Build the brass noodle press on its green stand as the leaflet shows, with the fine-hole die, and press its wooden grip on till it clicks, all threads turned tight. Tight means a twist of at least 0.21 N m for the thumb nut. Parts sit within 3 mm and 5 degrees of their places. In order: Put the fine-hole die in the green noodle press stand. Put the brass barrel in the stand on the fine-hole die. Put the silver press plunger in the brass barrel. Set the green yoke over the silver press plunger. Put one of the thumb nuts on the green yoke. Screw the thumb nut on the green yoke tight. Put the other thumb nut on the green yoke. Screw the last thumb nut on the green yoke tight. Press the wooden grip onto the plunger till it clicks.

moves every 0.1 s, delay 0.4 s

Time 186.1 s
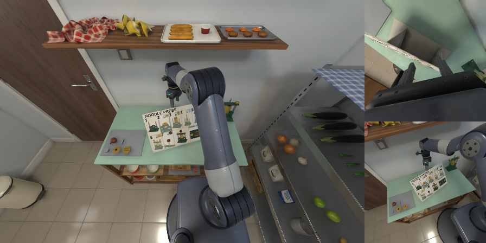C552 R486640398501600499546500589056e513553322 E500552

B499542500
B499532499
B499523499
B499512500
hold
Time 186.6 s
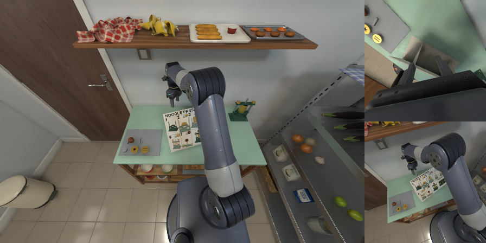C552 R486640398501600499546500589056e513553322 E500552

hold
hold
hold
R492506495500498500500
R483513491500496500500
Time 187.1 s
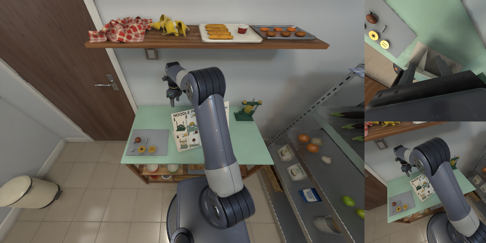C552 R486640398501600499546500589056e513553323 E500552

R473521487500495500500
R466525485500494500500
R463528483500492500500
R461529482500492501500
R462529482501493501500
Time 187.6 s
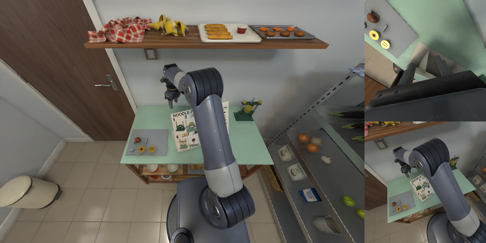C552 R482643396501600499543500590056e510554323 E500552

R462529482501492501500
R461529482500492501500
R461529483500492500500
R462529483500492500500
R462529482500492501500
